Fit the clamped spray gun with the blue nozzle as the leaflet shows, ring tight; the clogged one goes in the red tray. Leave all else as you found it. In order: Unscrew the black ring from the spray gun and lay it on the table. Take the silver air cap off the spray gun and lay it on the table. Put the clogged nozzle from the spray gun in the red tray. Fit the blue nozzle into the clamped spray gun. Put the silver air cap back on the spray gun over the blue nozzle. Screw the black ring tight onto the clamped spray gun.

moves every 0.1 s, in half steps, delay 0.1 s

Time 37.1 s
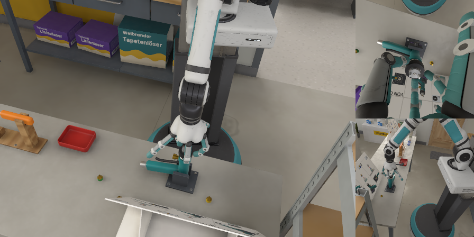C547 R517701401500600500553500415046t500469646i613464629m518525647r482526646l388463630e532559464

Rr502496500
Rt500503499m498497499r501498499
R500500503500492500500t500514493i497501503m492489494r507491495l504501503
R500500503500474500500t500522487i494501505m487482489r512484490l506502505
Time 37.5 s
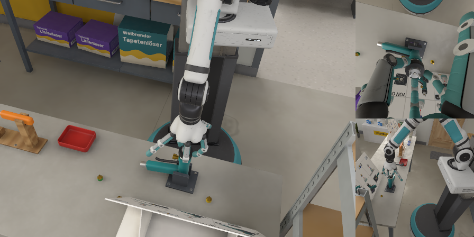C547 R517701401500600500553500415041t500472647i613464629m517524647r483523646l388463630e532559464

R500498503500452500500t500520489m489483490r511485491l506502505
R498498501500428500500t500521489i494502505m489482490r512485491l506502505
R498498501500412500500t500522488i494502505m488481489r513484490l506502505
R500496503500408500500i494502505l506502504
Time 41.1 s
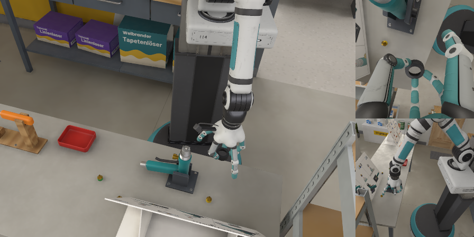C547 R552719410500600501585500552038t500474645i589471645m516523646r484522646l411471646e550568454

R514590507499524498500
R504572505500514500500
R500550503t500516492m491486492r509488493
R498530501t500506498m497495498r503496498
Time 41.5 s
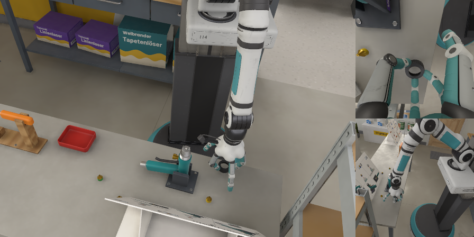C547 R555738410500600501592500539038t500474646i589471645m516523646r484523646l411471646e552581446

R498516501497500500500t500499500m500501500r499500500
R498506501m500501500r499500500
Rr499500500
Rt500500499m501500500r500501500
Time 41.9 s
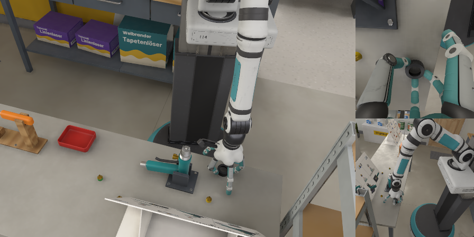C547 R555741410500600500592500539042t500471646i589471645m517524646r483524646l411471646e552582445

Rt500497500i502499499m502502500r498502500l498499499
Rt500492500i509497495m505506500r496506500l491497495
Rt500490501i513496493m506508500r494507501l487496492
Ri517494489m504506500r496505500l485495490
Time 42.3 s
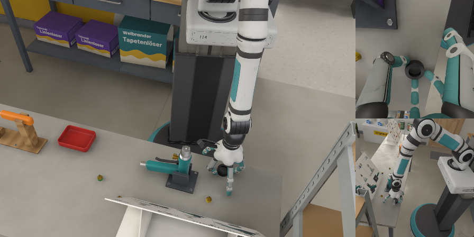C547 R555741410500600500592500539052t500466646i594470642m520527646r481527646l407470643e552582445

R498494501t500501500i516495488m498498500r501499500l483494487
R498478501t500504500i511496491m497496500r503496500
R497456503500504500500t500505500
R493432501500512500500t500504500m497496500r502496500
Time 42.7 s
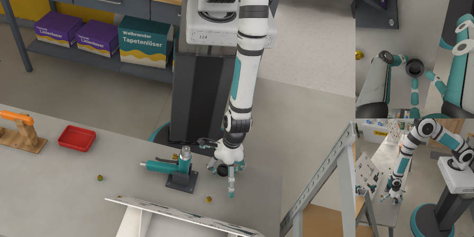C547 R555737411500600500593500538052t500466646i612464630m520528647r480527646l388463630e552579447

R487414498500522500500t500504500r502497500
R479406497502528499500t500507498i499501501m496494498r504495498l501501501
R471404494502534499500t500500501i501500500m500499500r501500500l499500500
R462410490500536500500t500502499m499498499r501498499l500500501
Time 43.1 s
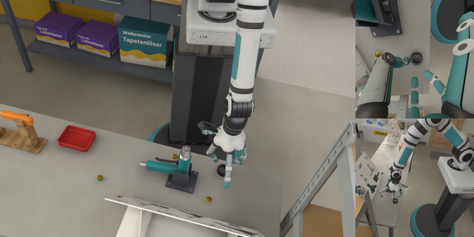C547 R551717409500600500598500518041t500471646i612464630m517523646r483523645l388464629e548564457

R455416491500536500500t500509496i496501503m495493497r505493497l503501503
R451422489500536500500t500500501i499500500m501501501r499500501l501500500
R447426488501536502500t500497502i501500499r498502502l499500499
R440432486501536502500m503504502l497499498
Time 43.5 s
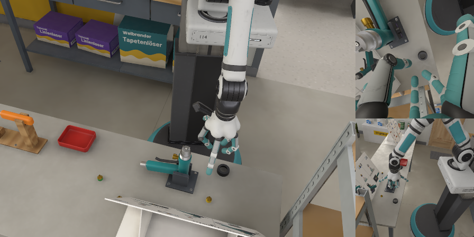C547 R541700407500600500600500491039t500472646i611464630m516522646r484522646l391465633e543555467

R433436484500536500500
R426444482502534499500l497499497
R423456482502532499500
R433480484500524500500
